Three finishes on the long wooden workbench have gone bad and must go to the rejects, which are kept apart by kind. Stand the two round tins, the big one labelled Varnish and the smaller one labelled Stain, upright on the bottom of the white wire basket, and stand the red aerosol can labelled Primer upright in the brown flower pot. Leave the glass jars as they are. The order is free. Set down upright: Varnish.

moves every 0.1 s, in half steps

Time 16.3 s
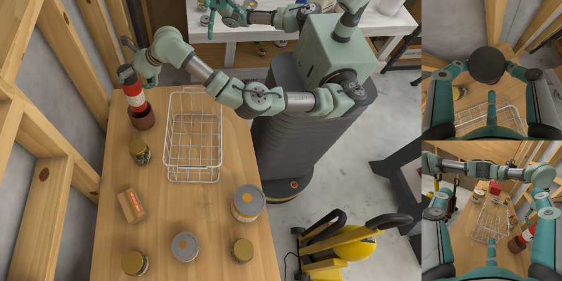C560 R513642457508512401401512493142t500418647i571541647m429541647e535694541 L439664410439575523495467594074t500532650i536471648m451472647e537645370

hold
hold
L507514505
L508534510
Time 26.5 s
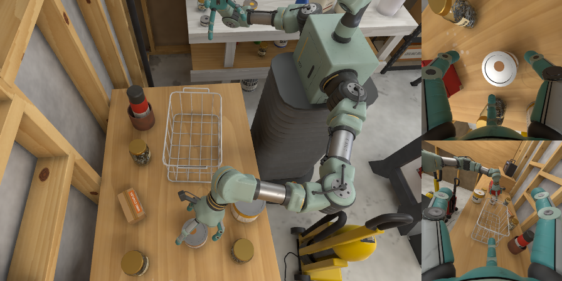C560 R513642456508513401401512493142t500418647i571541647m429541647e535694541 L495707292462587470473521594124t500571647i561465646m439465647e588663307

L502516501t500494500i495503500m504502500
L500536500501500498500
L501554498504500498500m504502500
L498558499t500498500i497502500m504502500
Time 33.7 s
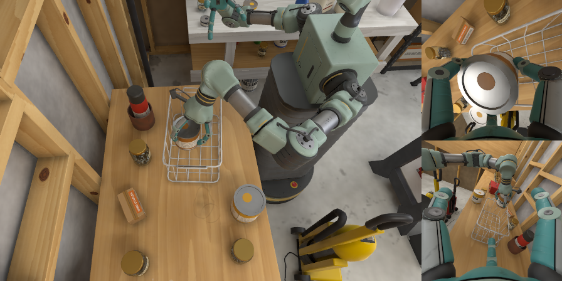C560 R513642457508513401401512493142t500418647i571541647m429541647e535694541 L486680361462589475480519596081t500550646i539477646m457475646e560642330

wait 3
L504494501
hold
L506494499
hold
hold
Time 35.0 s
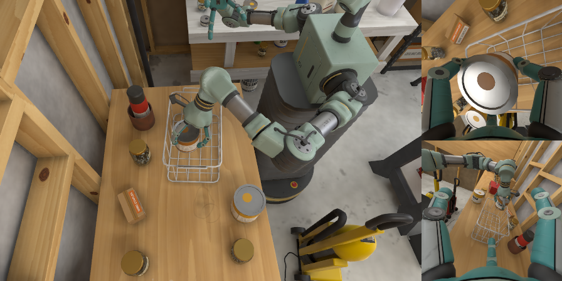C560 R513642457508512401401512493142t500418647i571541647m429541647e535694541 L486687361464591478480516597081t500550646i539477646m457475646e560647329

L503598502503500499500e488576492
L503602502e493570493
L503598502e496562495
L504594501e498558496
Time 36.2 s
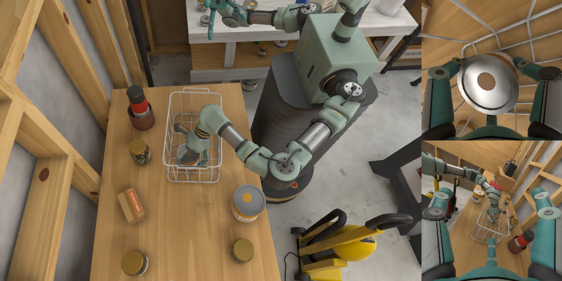C560 R513642457508512401401512493142t500418647i571541647m429541647e535694541 L486725362465591479481515597080t500550646i539477646m457475646e559671326

L503500499
hold
L503500499
L503494499
hold
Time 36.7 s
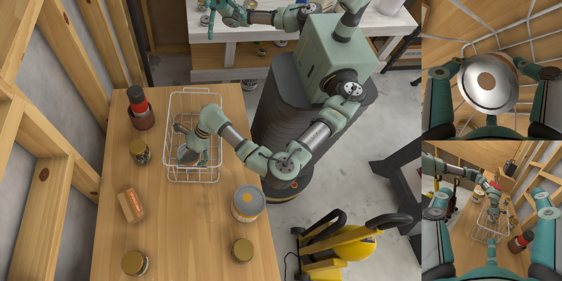C560 R513642457508512401401512493142t500418647i571541647m429541647e535694541 L486725362465591479481515597080t500550646i539478646m458475646e559671326

Lm541527482
hold
L504494501500500500500
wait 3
Lt500467492i463522485m540525484
L502498501t500484498i481511496m521513496
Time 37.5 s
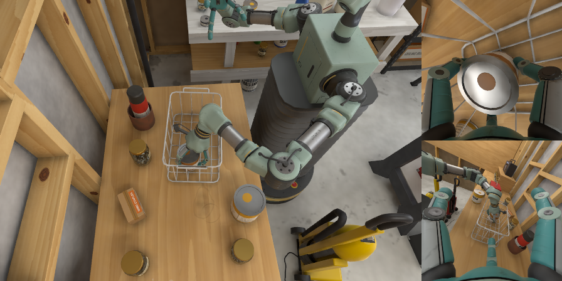C560 R513642457508512401401512493142t500418647i571541647m429541647e535694541 L486725361465591479481515597080t500550646i539477646m457475646e559670326

Lt500501500i500500501m500500501
Lt500502500i501499500m499499500
Lt500502500i502499500m498499500
Lt500503500i502498500m497499500
Lt500508500i510494500m493496500
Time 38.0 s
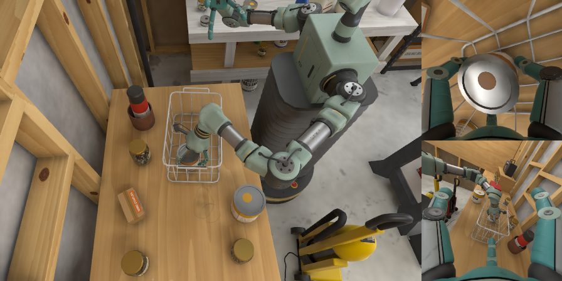C560 R513642457508512401401512493142t500418647i571541647m429541647e535694541 L486725362465591479481515597086t500553646i541476646m455474646e559670326

Lt500510500i513493500m490494500
Lt500507500i510494500m493496500
Lt500502500i505497500m497498500
hold
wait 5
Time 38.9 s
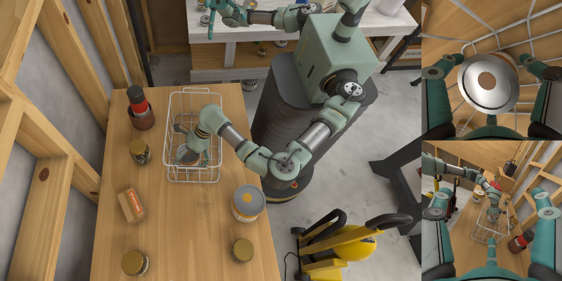C560 R513642457508512401401512493142t500418647i571541647m429541647e535694541 L486725361465591479481515597108t500561646i553469647m446469647e559671326

hold
L502482501
L502460501501498503500
L502428501501496503500
L503400499
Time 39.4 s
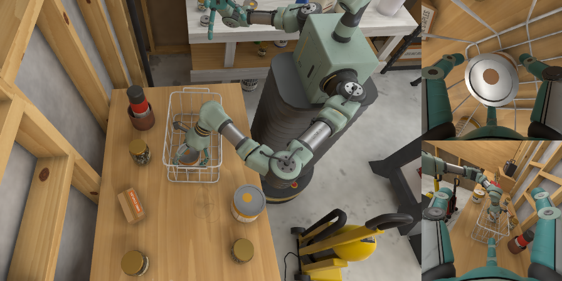C560 R513642457508512401401512493142t500418647i571541647m429541647e535694541 L486720361465591479479515597108t500561646i553469647m446469647e559667326

L507380497500494500500
L515372493500492500500
L528378483500490500500
L544386467502490501500
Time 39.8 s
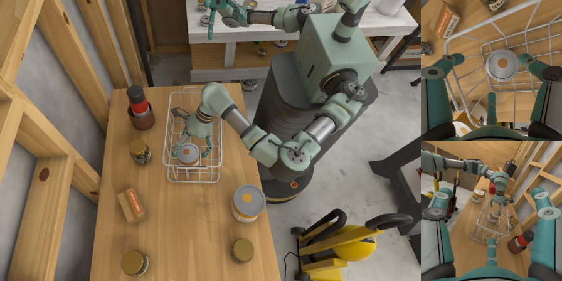C560 R513642457508512401401512493142t500418647i571541647m429541647e535694541 L488697360465591477475514596108t500561646i553469647m446469647e560653326

L564406452502490501500
L581428439502488501500
L593452431502488501500
L600470425502488501500
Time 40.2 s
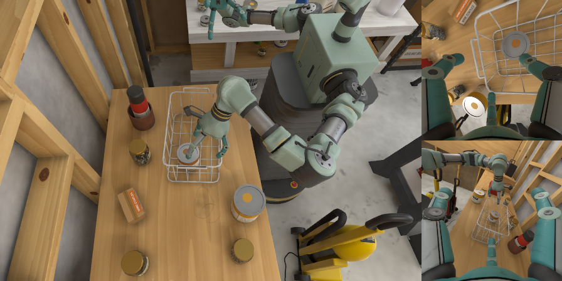C560 R513642457508512401401512493142t500418647i571541647m429541647e535694541 L499684351466591476469513594108t500561646i553469647m446469647e573646318

L601484424500488500500
L602496425500488500500
L601508426500486500500
L601518426502486501500
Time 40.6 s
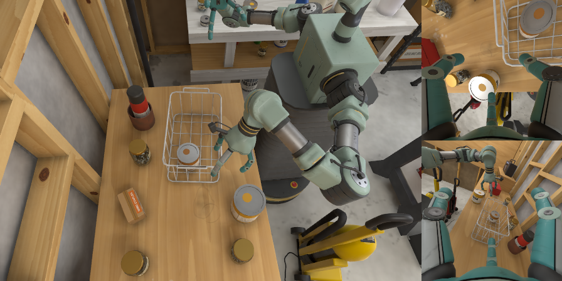C560 R513642457508512401401512493142t500418647i571541647m429541647e535694541 L518682337467591474462512592108t500561646i553469647m446469647e592648308

L599526427502488501500
L596532427503488499500
L581538434502490497500
L560544444503490495500
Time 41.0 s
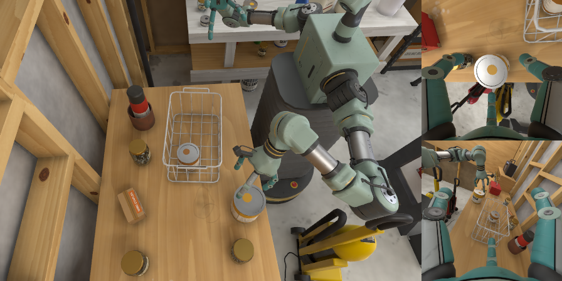C560 R514642457508513401401512493142t500418647i571541647m429541647e535694541 L537688322469591473454510588108t500561646i553469647m446469647e612657301

L535544459505494493500
L513538475506496492500
L502526487
L498512496502500497500
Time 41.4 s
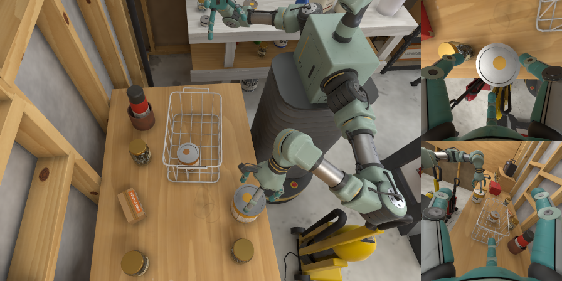C560 R513642456508513401401512493142t500418647i571541647m429541647e535694541 L541696315473593475452510587108t500561646i553469647m446469647e618661301

hold
hold
hold
hold
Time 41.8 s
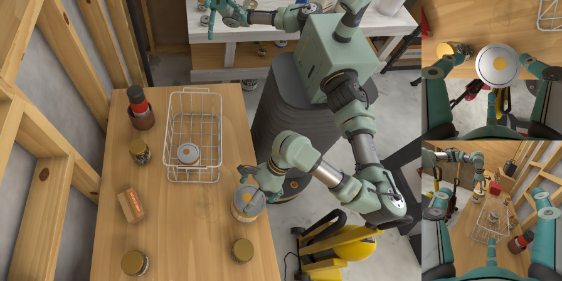C560 R513642456508513401401512493142t500418647i571541647m429541647e535694541 L541697315474593476452509587108t500561646i553469647m446469647e618661301

hold
L501496503
L499496504
L499496504
hold
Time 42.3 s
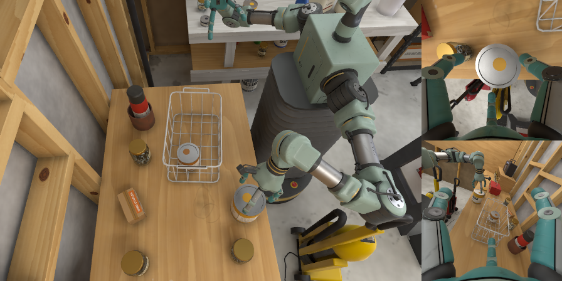C560 R513642457508513401401512493142t500418647i571541647m429541647e535694541 L541697315474593476452509587108t500561646i553469647m446469647e618661301

hold
L502500504m501501500
L501516503t500508500i507496500m494496500
L501534503t500512500i510494500m490495500
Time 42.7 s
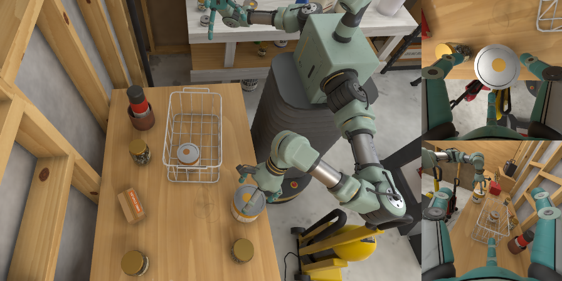C560 R513642457508513401401512493142t500418647i571541647m429541647e535694541 L541699316474593475452509587114t500565646i556467647m444467647e618661301

L500550500501500498500m491495500
L500556500
L500558500503500499500
L502556501
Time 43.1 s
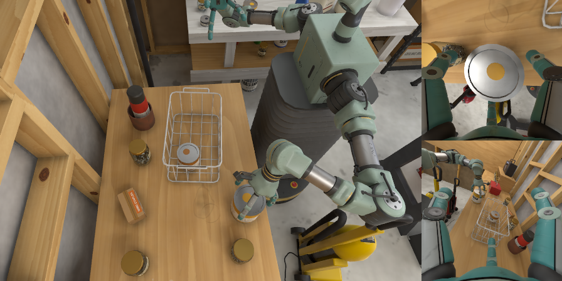C560 R513642457508513401401512493142t500418647i571541647m429541647e535694541 L540710315475594476452509587130t500573646i563463647m437464647e619664300

L502548501
L502536501
L501518503
hold
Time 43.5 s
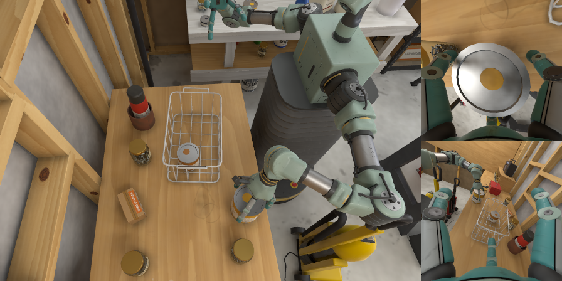C560 R513642456508513401401512493142t500418647i571541647m429541647e535694541 L540716315474594477452509587130t500573646i563463647m437464647e620665300

hold
hold
Lt500493501i496502500m504502500
hold
Li496502500m504502500
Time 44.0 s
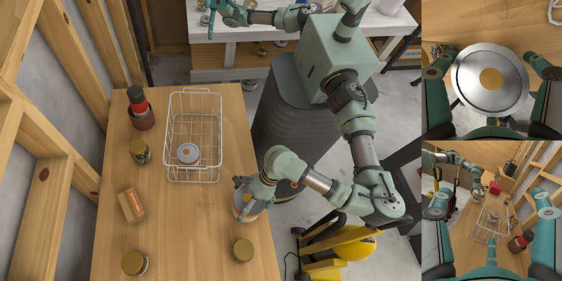C560 R513642457508513401401512493142t500418647i571541647m429541647e535694541 L540716315474594477452509587123t500569647i560465647m440465647e620665300

Lt500498500i497502500m504502500
Li497502500m504502500
Li496503500m504502500
Lt500498500m504502500
L502498501t500497500i496502500m504502500
Lt500497500i496502500m504503500
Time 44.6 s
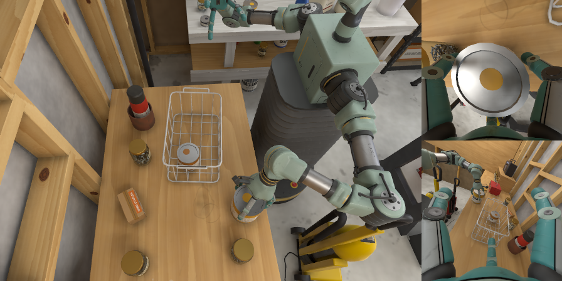C560 R513642457508513401401512493142t500418647i571541647m429541647e535694541 L540716315474594477452509587111t500564647i554468647m445468647e620665300

Lt500497500i496502500m499500500
Lt500497500i501500500m499500500
Lt500497500i501500500
Lt500497500
Lt500497500
L503496502t500494500i490505501m510506501
Lt500480499i472516498m529516498
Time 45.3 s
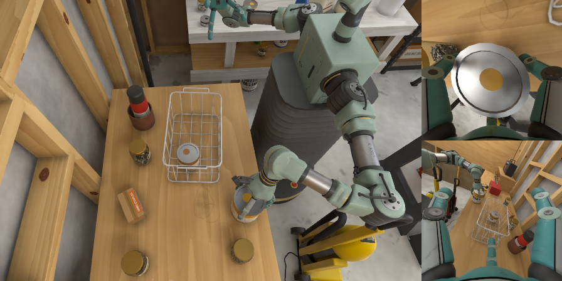C560 R513642457508513401401512493142t500418647i571541647m429541647e535694541 L540716315474594477452509587106t500560647i552470647m446469647e620665300

Lt500466495i457525490m545525490
Lt500463493i455526487m548527487
Li456525488m547526488
hold
Lt500464494
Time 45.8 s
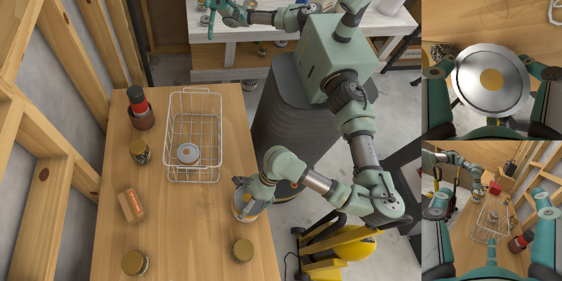C560 R513642457508513401401512493142t500418647i571541647m429541647e535694541 L540716315475594477452508587102t500558646i550471647m447470647e620665300

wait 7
L505486503499502502500
L509464508i457526488m546527488
L514434512499504502500
L516400519498506503500
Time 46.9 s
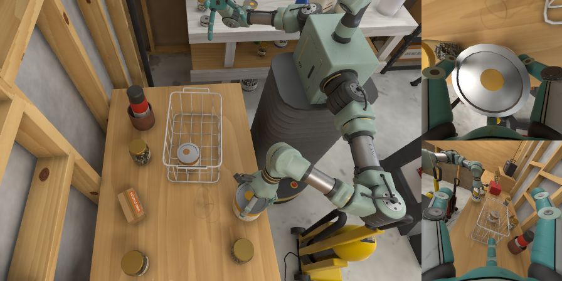C560 R513642456508513401401512493142t500418647i571541647m429541647e535694541 L542710316475594478453508588102t500559646i549471647m447470647e620665300

L521374526499506502500
L520364531499506502500
L510364538500508500500
L498374549500510500500
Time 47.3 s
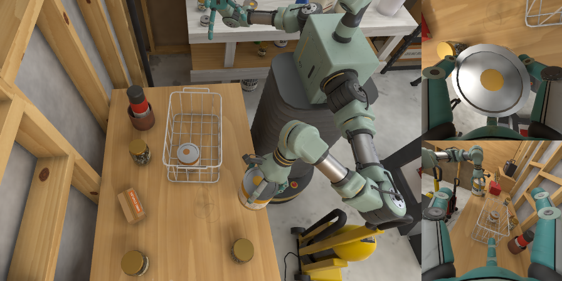C560 R513642457508513401401512493142t500418647i571541647m429541647e535694541 L544688321473594479458509590102t500559646i549471647m447470647e617660301

L480384564500512500500
L464398577500512500500e417430523
L449416589500512500500e409430530
L437434595499512502500e404434538
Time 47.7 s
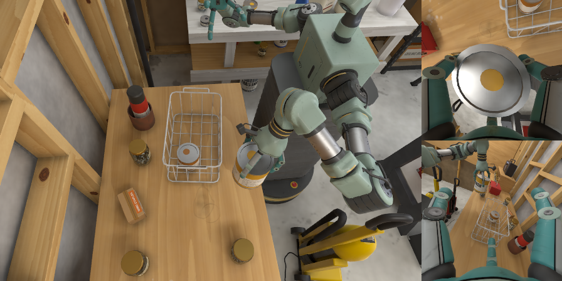C560 R513642456508513401401512493142t500418647i571541647m429541647e535694541 L536672335472594481465508593102t500559646i549471647m447470647e603649304

L431450598499512502500
L428458598500512500500
L428468598500514500500
L427476600500514500500i459527488
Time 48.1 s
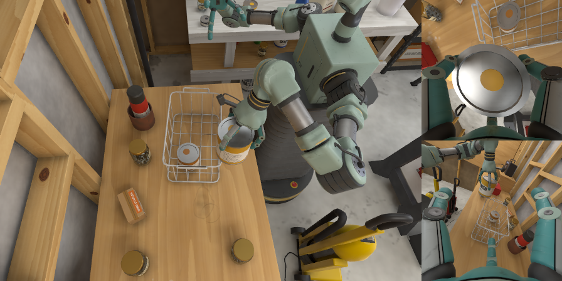C560 R513642456508513401401512493142t500418647i571541647m429541647e535694541 L524667351471594482471509595102t500559646i549471647m447471647e585639313

L427482600501514503500
L426486602501514503500
L427492600501514503500
L427498600500514500500
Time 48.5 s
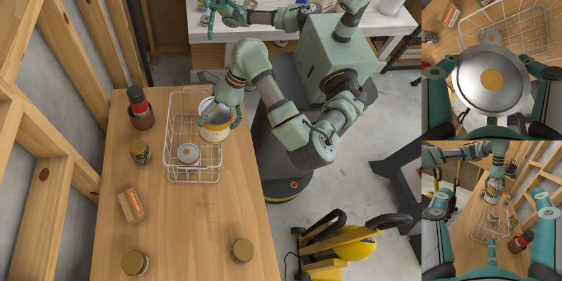C560 R513642457508513401401512493142t500418647i571541647m429541647e535694541 L508666371469594485481509598102t500559646i550471647m447470647e568635326

L430502595500512500500
L435504589502512501500e425512577
L442504577501510503500e435518570
L453502565501508503500e449514560
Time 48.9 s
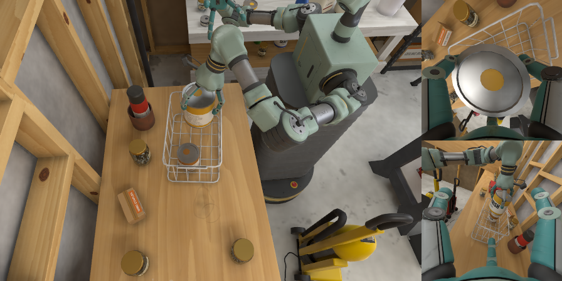C560 R513643457508512401401512493142t500418647i571541647m429541647e535694541 L495669387469594488488509599102t500559646i550471647m447470647e554637340

L465498551499506502500e463506550
L477496537501506503500e474502538
L486496524e482504526
Le490502515
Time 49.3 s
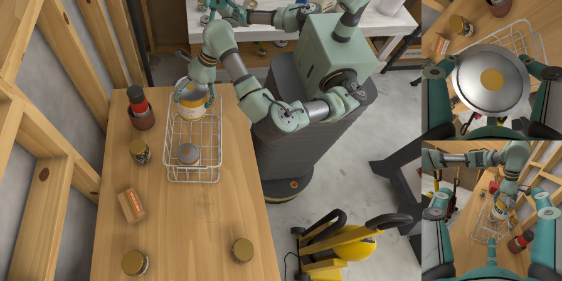C560 R513642457508512401401512493142t500418647i571541647m429541647e535694541 L489670394468594489491509599102t500559646i550471647m447470647e549637347

hold
L506490499500500500500
Lm546528488
hold
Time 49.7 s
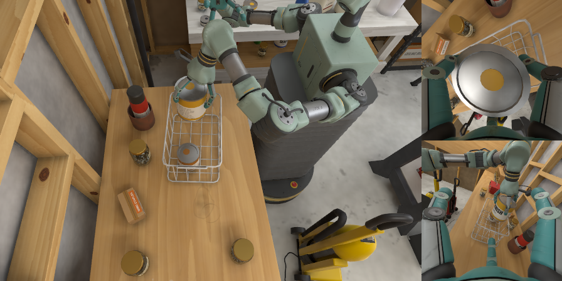C560 R513642457508512401401512493142t500418647i571541647m429541647e535694541 L489670394468594489491509599102t500559646i550471647m447471647e549638347

L504500501502500501500
L503522502505500503500
L503550502507500505500
L503576502
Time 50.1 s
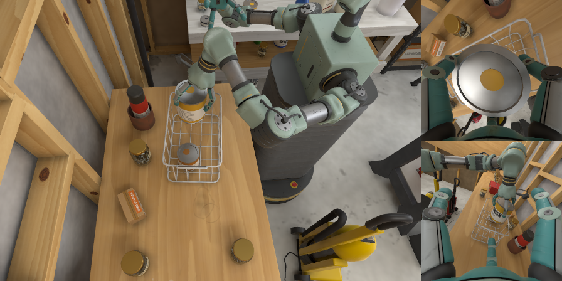C560 R513642457508512401401512493142t500418647i571541647m429541647e535694541 L489675394466594491491506599102t500559646i550471647m447471647e548642345

L504590501
L504596501502500501500
L506594502
L504592501
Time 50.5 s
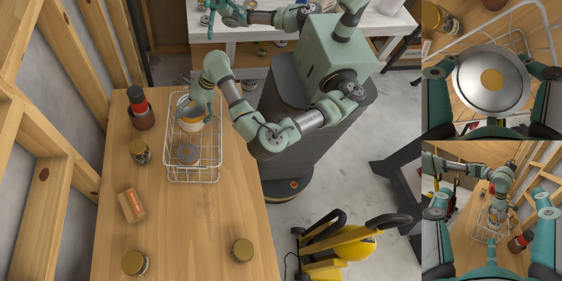C560 R513642457508512401401512493142t500418647i571541647m429541647e535694541 L489696394466594492491505599102t500559646i550471647m447471647e547655342

L504582501
L504570501
L506552502
L504538501
